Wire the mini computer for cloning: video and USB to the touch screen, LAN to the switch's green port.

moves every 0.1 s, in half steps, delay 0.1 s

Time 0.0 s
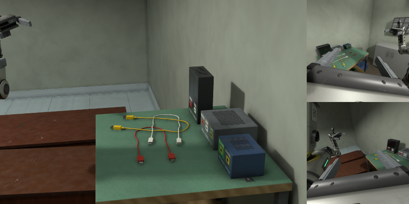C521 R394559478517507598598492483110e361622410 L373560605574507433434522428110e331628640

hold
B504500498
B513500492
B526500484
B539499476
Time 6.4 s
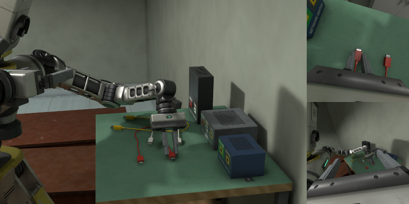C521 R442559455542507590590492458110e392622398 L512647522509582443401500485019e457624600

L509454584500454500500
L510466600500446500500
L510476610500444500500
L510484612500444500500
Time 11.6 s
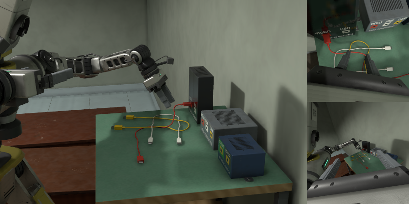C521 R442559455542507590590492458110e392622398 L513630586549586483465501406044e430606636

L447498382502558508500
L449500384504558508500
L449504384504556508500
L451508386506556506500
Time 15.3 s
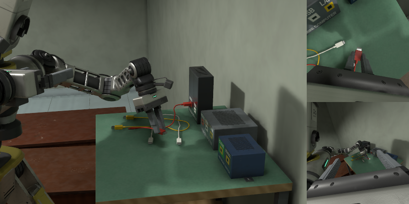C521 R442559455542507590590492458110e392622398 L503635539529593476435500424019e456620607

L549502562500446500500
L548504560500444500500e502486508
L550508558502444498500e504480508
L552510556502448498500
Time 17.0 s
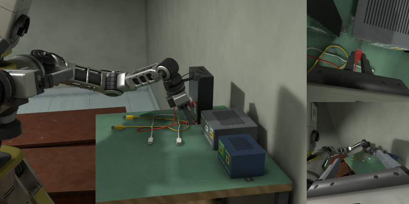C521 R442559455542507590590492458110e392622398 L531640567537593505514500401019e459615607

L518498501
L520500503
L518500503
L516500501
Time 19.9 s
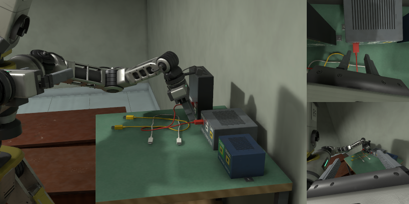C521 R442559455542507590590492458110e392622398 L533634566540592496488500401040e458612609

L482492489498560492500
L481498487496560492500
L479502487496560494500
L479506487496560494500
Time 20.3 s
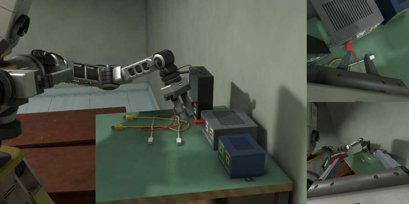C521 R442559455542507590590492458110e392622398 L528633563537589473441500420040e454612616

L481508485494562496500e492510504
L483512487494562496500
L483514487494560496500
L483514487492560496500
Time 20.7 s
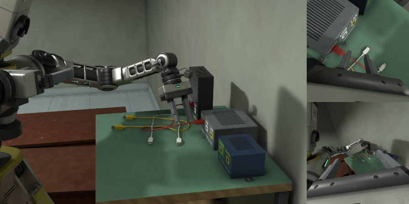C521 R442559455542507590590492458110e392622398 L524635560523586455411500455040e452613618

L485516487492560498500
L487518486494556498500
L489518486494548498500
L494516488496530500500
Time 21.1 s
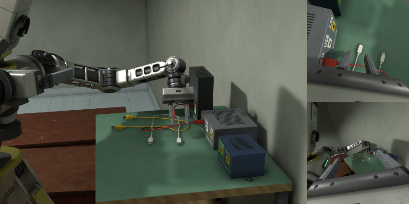C521 R442559455542507590590492458110e392622398 L521639557502583444400500497040e455614614

L498514490500514500500
hold
hold
L500500500500500500500
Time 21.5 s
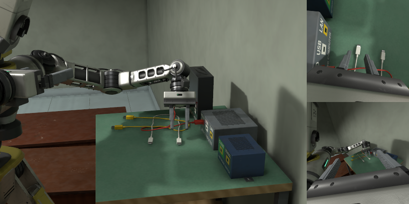C521 R442559455542507590590492458110e392622398 L520641555496582443400500507040e457614611

hold
L498502500
L498512494498498500500
L498522488498496500500
L497530480498496500500
L497534476500496500500
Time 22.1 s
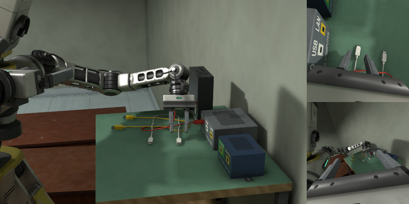C521 R442559455542507590590492458110e392622398 L520644553497582442400500505040e456616611

L499528480
L502516488500498500460
L500508496
hold
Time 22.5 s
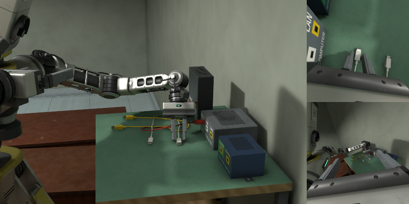C521 R442559455542507590590492458110e392622398 L519649550498582442400500504015e455618609

hold
L500500500
L500490500500498500500
L500478502500492500500
L502464510500474500500
L505456520500458500500
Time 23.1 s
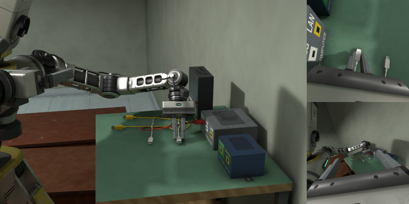C521 R442559455542507590590492458110e392622398 L519647550500582442400500501015e455618610

L507458530500448500500
L508464540500442500500e466494541
L506474548498440500500
L504480554500440500500
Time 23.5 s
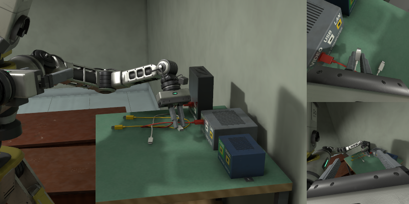C521 R442559455542507590590492458110e392622398 L521638556521582446407500464015e449616619

L504486556500442500500
L506490558500442502500
L506494560500440502500
L506496562500440500500
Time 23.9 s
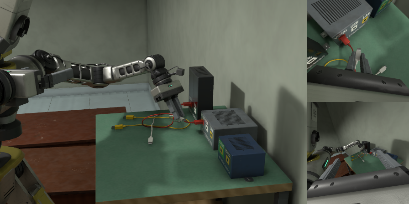C521 R442559455542507590590492458110e392622398 L522635568542582461432500427015e441613627

L504500562500440500500
L506502562500440500500
L508506560500440500500
L510510560500442500500
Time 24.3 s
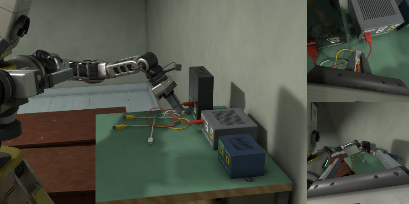C521 R442559455542507590590492458110e392622398 L523635582555582484472500404015e436610632

L514514553500450500500
L518518545500460500500
L517518527500476500500
L514514511500490500500
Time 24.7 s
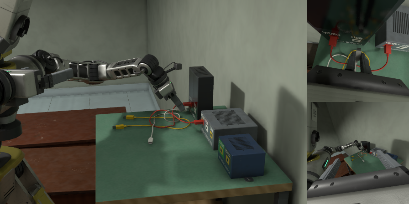C521 R442559455542507590590492458110e392622398 L526637594558582505510500400015e437611631

L508506504
L502502502
hold
hold
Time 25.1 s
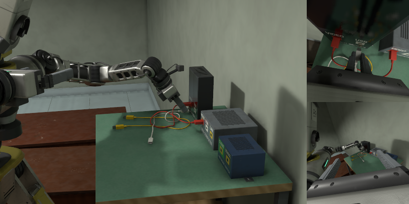C521 R442559455542507590590492458110e392622398 L528639596557582508514500401015e438612629

L506500500
L512500500500500502500
L514500501
L514498503
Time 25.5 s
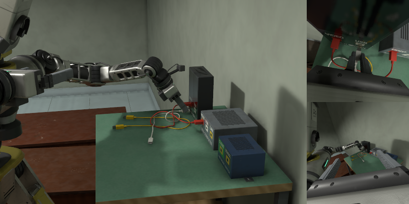C521 R442559455542507590590492458110e392622398 L529639596557582508514500401015e439613629

L514500501
L516500501
L516500501
L518500503502500498500
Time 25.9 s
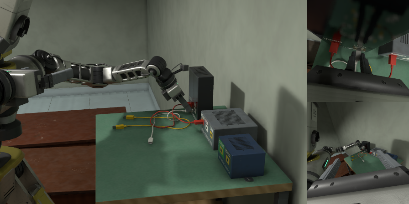C521 R441559455542507590590492458110e392622398 L532639596556582508514500401015e441613627

L522500505502500494500
L526502505
L526502505500500492500
hold
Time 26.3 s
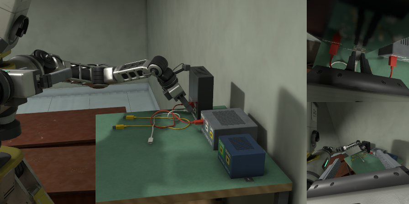C521 R441559455542507590590492458110e392622398 L534639596556583508514501401015e443614625

L512500504500500496500
L504500502500500498500
L500500500
L496500500500500500500
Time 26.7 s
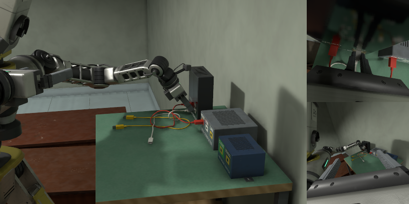C521 R441559455542507590590492458110e392622398 L534639596556582508514500401015e443614626

hold
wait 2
L498500500
L500500500500500500518
hold
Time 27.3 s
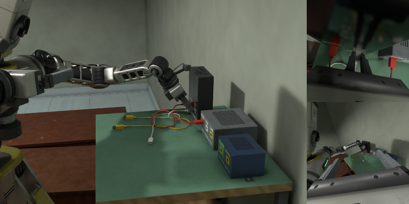C521 R442559455542507590590492458110e392622398 L534639596557582508514500401015e442614626

hold
hold
L498498500
L490490498500502500500
L478482493500506502500
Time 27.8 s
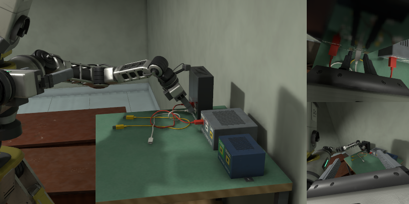C521 R442559455542507590590492458110e392622398 L534639596557582508514500401033e442614626

L465474483500522504500
L457470474500538504507
L455472464500550506500
L454480458500558508500
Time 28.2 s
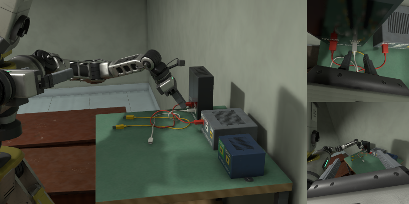C521 R442559455542507590590492458110e392622398 L526633592555583497493501400040e438610630

L456486454500562508500
L454492452502562508500
L454494450504562508500
L456496450504560508500
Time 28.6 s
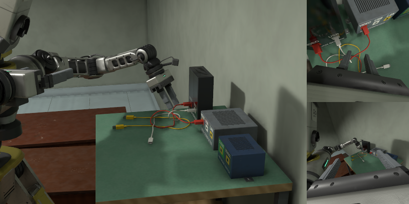C521 R442559455542507590590492458110e392622398 L516630581543587475449501414040e435606634

L456502450504560506500
L456504450504562504500
L458508450506562506500
L460512450508562504500
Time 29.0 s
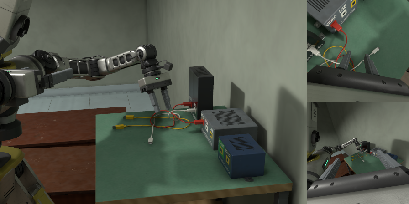C521 R442559455542507590590492458110e392622398 L507630572527589463419500442040e438607632

L462518453508560502500
L464522455506560502500
L470530459506556502500
L479536467506548502500
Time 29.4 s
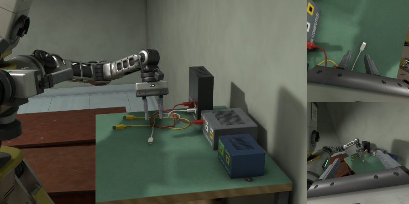C521 R442559455542507590590492458110e392622398 L498635560505592460400501490040e444610626

L487530479504530500500
L494520488502514500500
L498512494
hold
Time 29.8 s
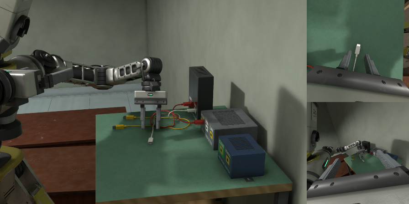C521 R442559455542507590590492458110e392622398 L495640556496593463401500510040e447614622

hold
hold
L500510498
L500522494500498500500e496516494
L500534488
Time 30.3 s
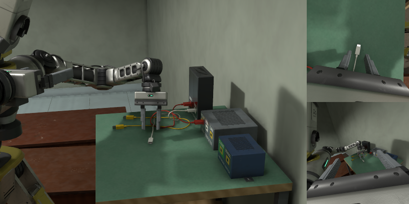C521 R442559455542507590590492458110e392622398 L495642555497593463401500510040e447614622

L499540486500498500500
L500532488
L500516492500500500460
L500506496
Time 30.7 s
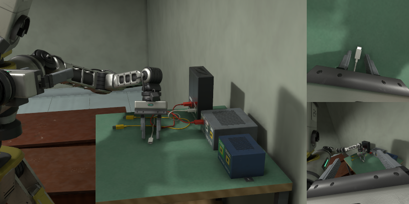C521 R442559455542507590590492458110e392622398 L495649553497593463400500509040e446618620

hold
hold
L500500500500498500500
L502492500500494500500
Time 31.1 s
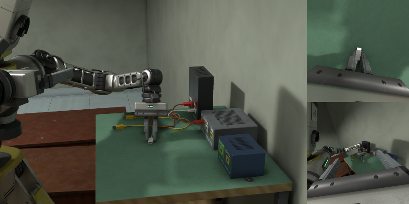C521 R442559455542507590590492458110e392622398 L495650552497593463400500509015e446618620

L504480500500490500500
L508468500500474500500
L516462499500456500500
L526462499500446500500
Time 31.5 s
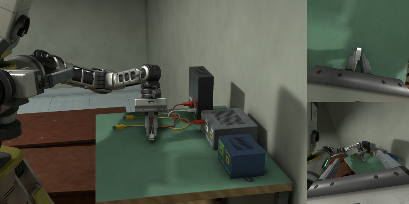C521 R442559455542507590590492458110e392622398 L496645552502593463400500493015e446617620

L532470499500442500500
L536476497500440500500
L540480496500438500500
L542486498500438500500
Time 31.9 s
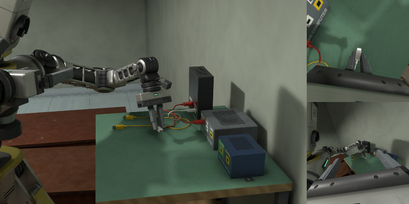C521 R442559455542507590590492458110e392622398 L504638552518593468413500451015e449616619

L544490500500438500500
L544492500500440498500
L544496500500440498500
L542498500500438500500
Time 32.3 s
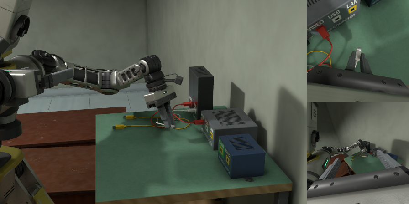C521 R442559455542507590590492458110e392622398 L513636552531593479444500417015e453616614

L542500502500438500500
L542504502500440500500
L540506502500442500500
L540510502500448500500e523488467
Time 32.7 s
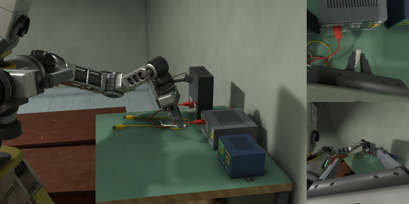C521 R442559455542507590590492458110e392622398 L522636552537593493482500402015e459616605

L538512504500458498500
L530512503500476498500
L518510501500492500500
L508504502500498500500
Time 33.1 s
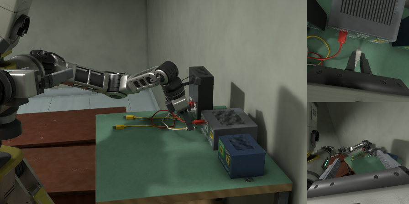C521 R442559455542507590590492458110e392622398 L530639553537593505513500401015e463615599

hold
hold
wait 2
L508502500
L518502501
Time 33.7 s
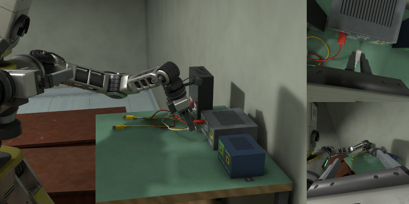C521 R442559455542507590590492458110e392622398 L531640553537593505514500401015e463615598

L522500501500498500500
L520500499
L518500501
L518500503
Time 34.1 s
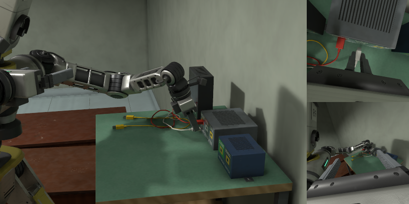C521 R442559455542507590590492458110e392622398 L535640553537593506515500401015e465613596

L518500501
L518500501
L516500503
L518500503500500498500
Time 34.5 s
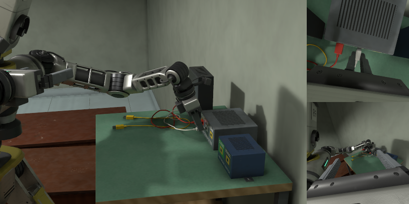C521 R441559455542507590590492458110e392622398 L538640554537593506515500401015e466612594

L522502503500500494500
L524502503
L522502503500500494500
hold
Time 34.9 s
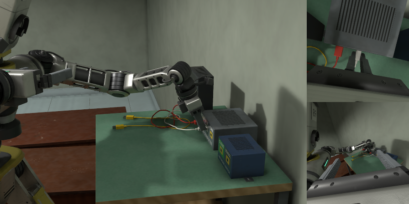C521 R441558455542507590590492458110e392622398 L540640554536593506515500401015e467611593

L514502501
L506502500500498496500
L502500500
L498500498
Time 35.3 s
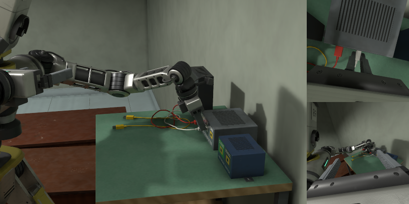C521 R441559455542507590590492458110e392622398 L540640554536593506515501401015e467611593

hold
hold
L500500500
L502500500498500500518
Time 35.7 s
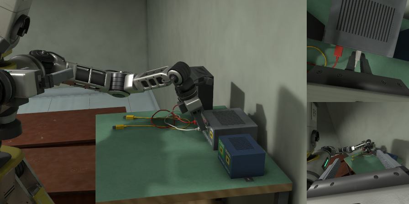C521 R442559455542507590590492458110e392622398 L540640554537593506515500401015e467612594

hold
L502500500500500500500
hold
L498500500
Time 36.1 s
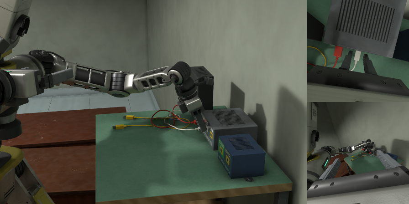C521 R442559455542507590590492458110e392622398 L540640554537593506515500401033e466612594

L490492500500502500500
L480484501500506500500
L470476503500520500500
L462474508500538502506
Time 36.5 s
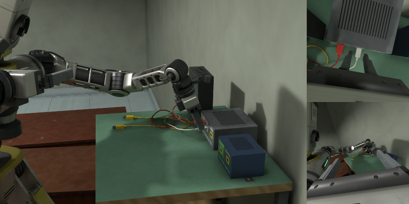C521 R442559455542507590590492458110e392622398 L538638554537593505513500401033e466612595

L463476516500550502500
L463484520500558500500
L463488522500560500500
L463490524500560500500
